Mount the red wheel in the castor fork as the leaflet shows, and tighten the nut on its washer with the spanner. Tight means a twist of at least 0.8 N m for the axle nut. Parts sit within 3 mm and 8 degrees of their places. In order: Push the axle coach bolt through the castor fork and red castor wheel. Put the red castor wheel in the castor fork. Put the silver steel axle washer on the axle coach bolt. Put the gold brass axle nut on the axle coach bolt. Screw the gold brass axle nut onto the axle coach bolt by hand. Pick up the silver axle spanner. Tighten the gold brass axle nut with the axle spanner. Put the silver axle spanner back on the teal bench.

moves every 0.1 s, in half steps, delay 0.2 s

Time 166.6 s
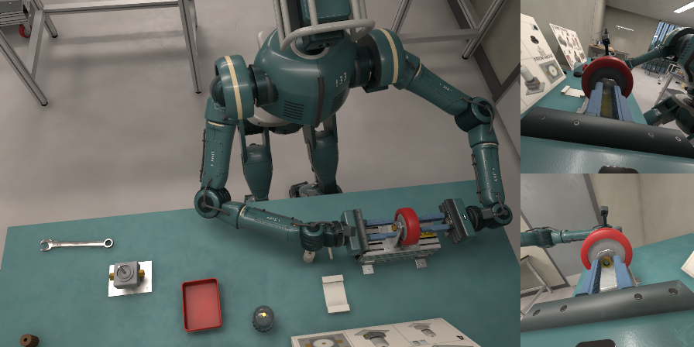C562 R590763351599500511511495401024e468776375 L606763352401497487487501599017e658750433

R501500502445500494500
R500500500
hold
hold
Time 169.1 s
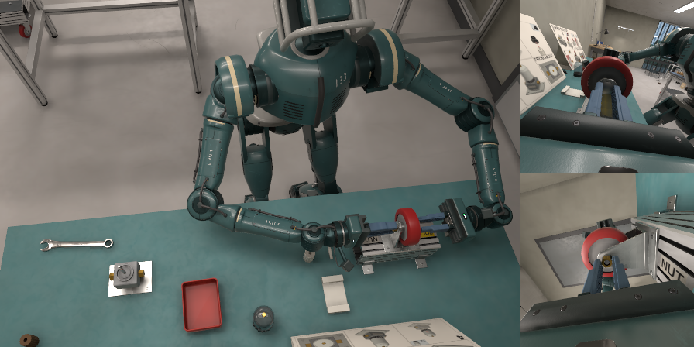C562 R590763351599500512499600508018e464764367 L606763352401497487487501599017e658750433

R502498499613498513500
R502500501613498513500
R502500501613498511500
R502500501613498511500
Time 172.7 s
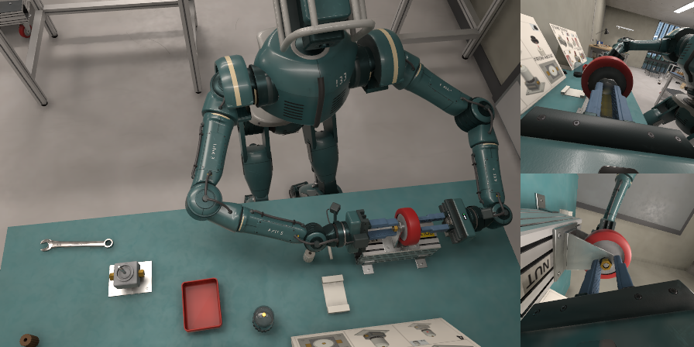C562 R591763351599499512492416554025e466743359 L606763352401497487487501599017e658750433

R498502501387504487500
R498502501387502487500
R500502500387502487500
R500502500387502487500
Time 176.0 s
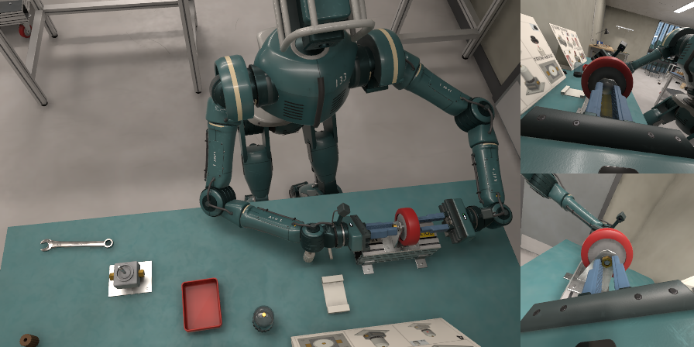C562 R591763351599499512509439421018e471780378 L606763352401497487487501599017e658750433

R501500502615498513500
R502498501613500513500
R502498499613500513500
R502498499613500513500
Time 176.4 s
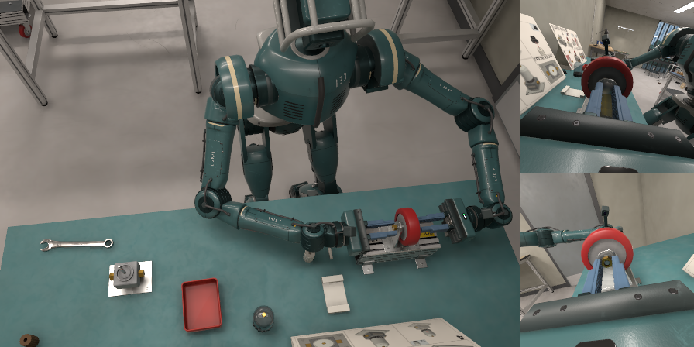C562 R591763351599500512512515402018e468775374 L606763352401497487487501599017e658750433

R502498499613500513500
R502498499615500513500
R502498499613500513500e492462479
R502498499613500513500
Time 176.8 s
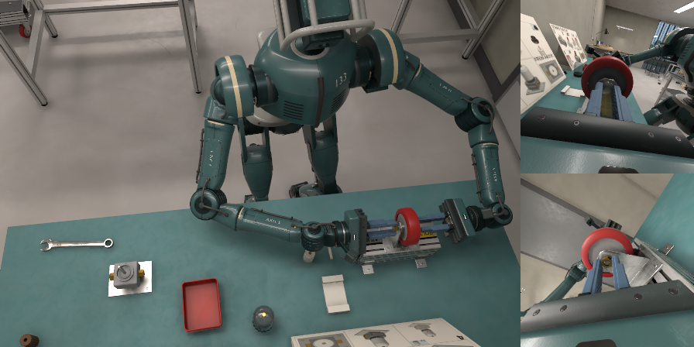C562 R591763351599500512506583445018e466769370 L606763352401498487487501599017e658750433

R502498499613500513500
R502500499613500513500
R502500499613500513500
R502500501613500513500
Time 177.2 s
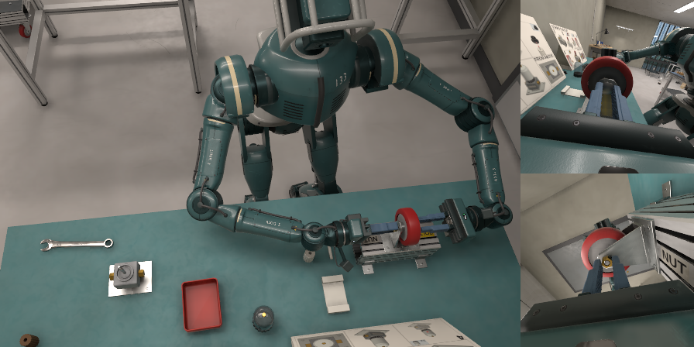C562 R591763351599500512497597525018e464762366 L606763352401498487487501599017e658750433

R502498501613498513500
R502498501613498513500
R502498501613498513500
R503498503613498513500
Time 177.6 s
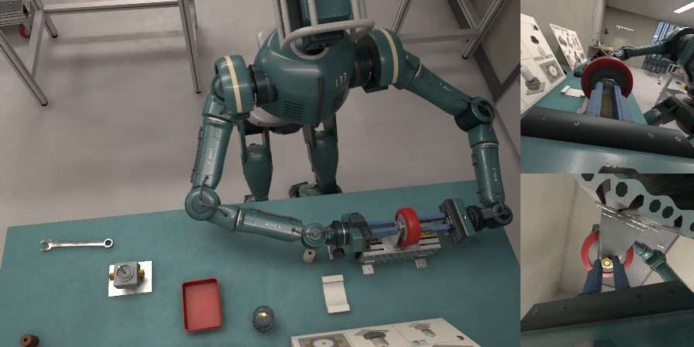C562 R591763351599500512490547588018e464756364 L606763352401497487487501599017e658750433

R503498503613498511500
R503498503613498511500
R503496505613498511500
R503496505613496511500
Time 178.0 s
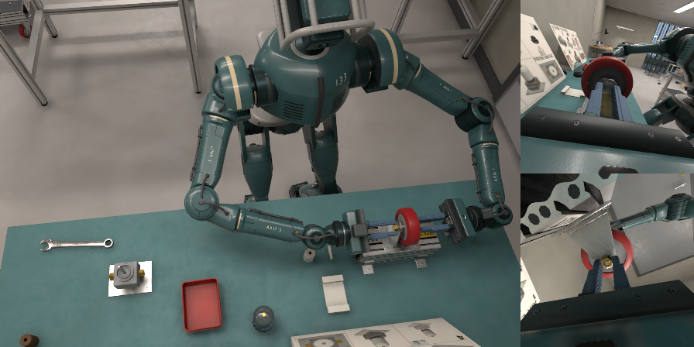C562 R591763351599501511490466593018e464750361 L606763352401497487487501599017e658750433

R503496505615496511500
R503496505615496511500
R503494505614498509500
R503494505612498509500
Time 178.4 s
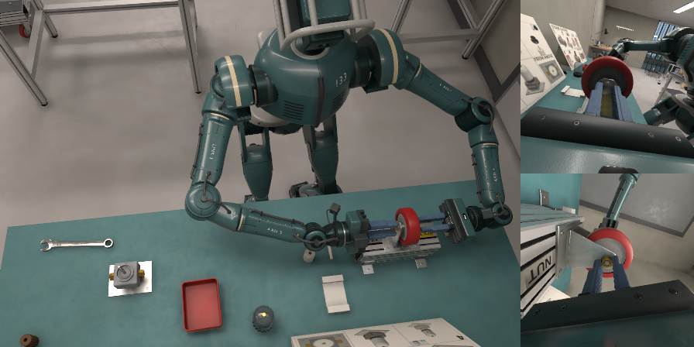C562 R591763350599501511497408538018e465743359 L606763352401497488487501599017e658750433

R506492507612496509500
R506492507612496509500
R505492505585498506500
R505492505540498502500
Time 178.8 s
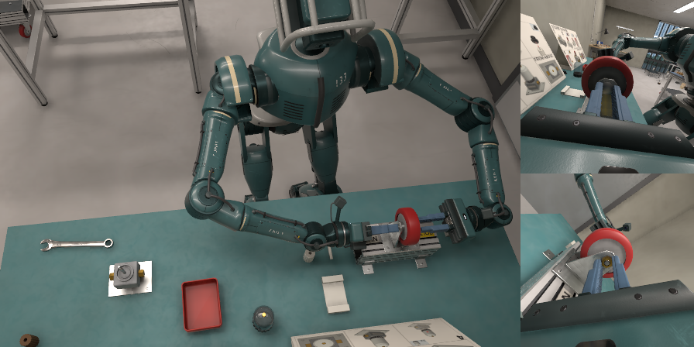C562 R591764350599501511506410457018e467736358 L606763352401497488487501599017e658750433

R505492505510498499500
hold
hold
R500500500500500500500
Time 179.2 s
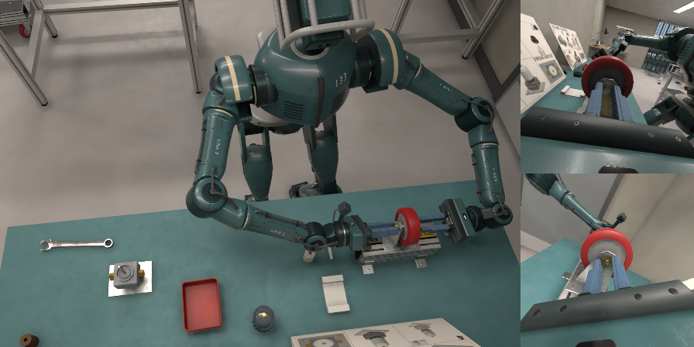C562 R591764350599502511509433426018e469732357 L606763352401498488487501599017e658750433

hold
hold
hold
hold
R501496502498500499514
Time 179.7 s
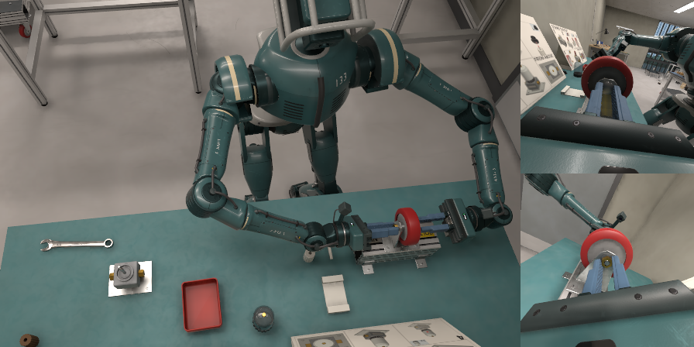C562 R591764350599502511509434426018e469732357 L606763352401497487487501599017e658750433

R503494505497498497506
R503494505
R503498503
R500498500478500495500
R500500500433500489500
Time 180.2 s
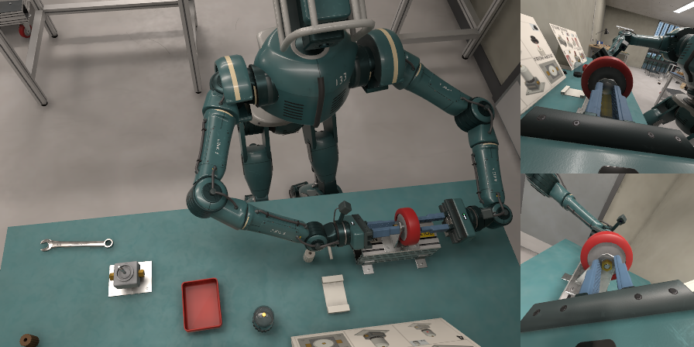C562 R591763351599500512509432427024e469733357 L606763352401497487487501599017e658750433

R499500498399502486500
R500500500386504485500
R498500499384504485500
R498500499387504487500
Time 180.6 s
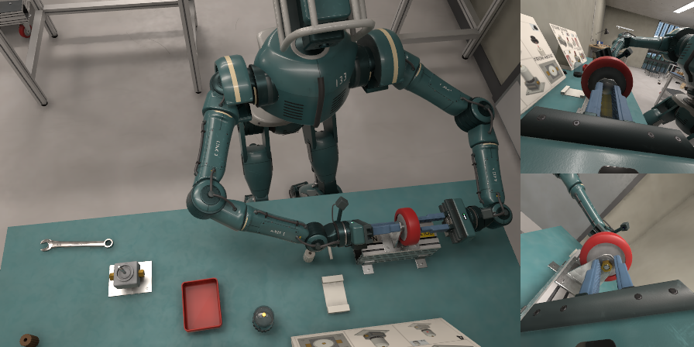C562 R591763351599499513504408460024e468737358 L606763352401497487487501599017e658750433

R499500498387504487500
R500498500387504487500
R500500500387504487500
R500500500387502487500
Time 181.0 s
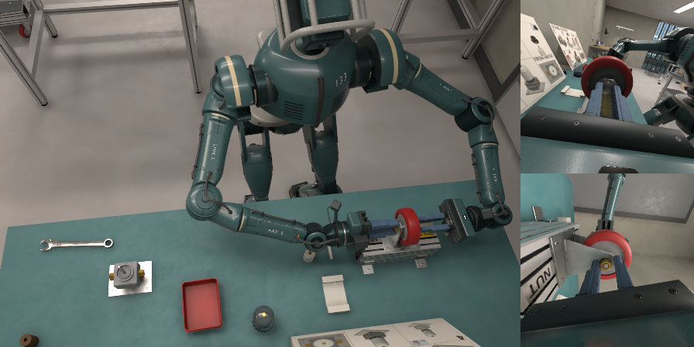C562 R591763351599499512494409541024e466744360 L606763352401497487487501599017e658750433

R500500500387502487500
R498500501387504487500
R498502501387504487500
R500502500387502487500
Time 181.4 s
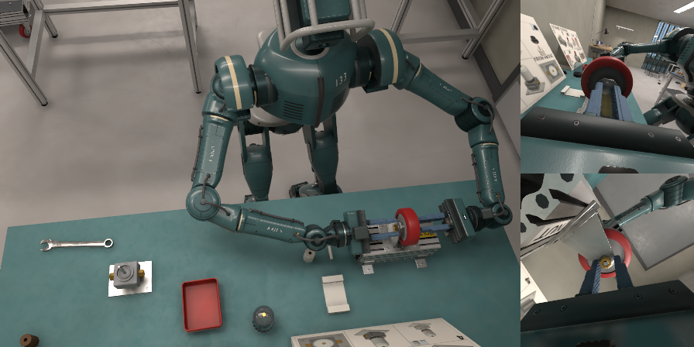C562 R591763351599498513487469594024e465751362 L606763352401497487487501599017e658750433

R500502500387502487500
R500502500387504487500
R500502500387504487500
R500502500387504487500
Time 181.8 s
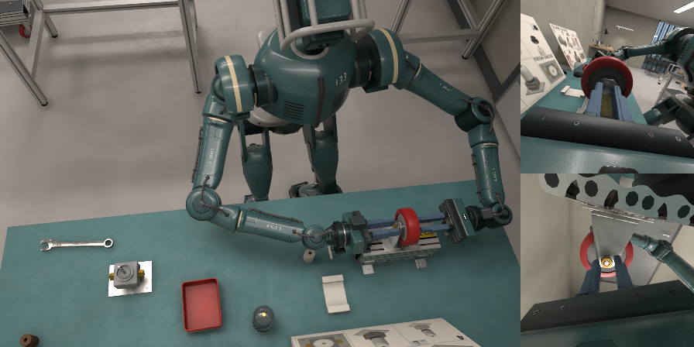C562 R591763351599498513490550586024e465757364 L606763352401497487487501599017e658750433

R500502500387502489500
R500500500387502489500
R500500500387502487500
R500502500387502487500
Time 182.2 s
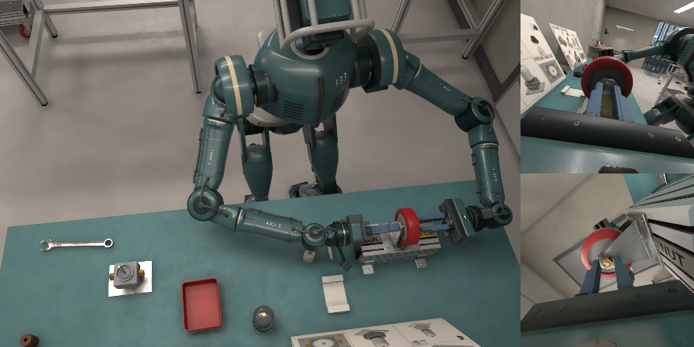C562 R591763351599499512499598521024e465763367 L606763352401497487487501599017e658750433

R500502500387502487500
R500500500387502487500
R498502499387502487500
R498502501387502487500
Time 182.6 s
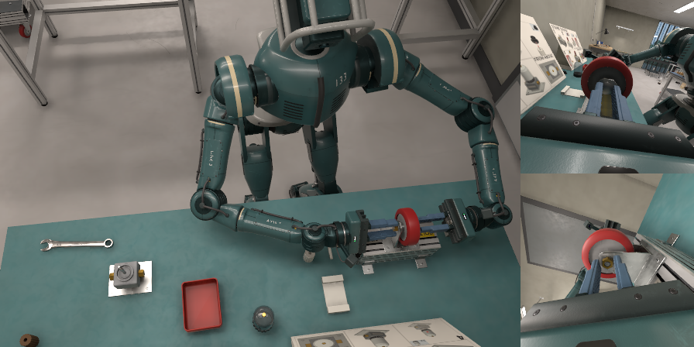C562 R591763351599499513508581442024e467770370 L606763352401497487487501599017e658750433

R500502500387502487500
R500500500387502487500
R500500500387502487500
R500500500387502487500
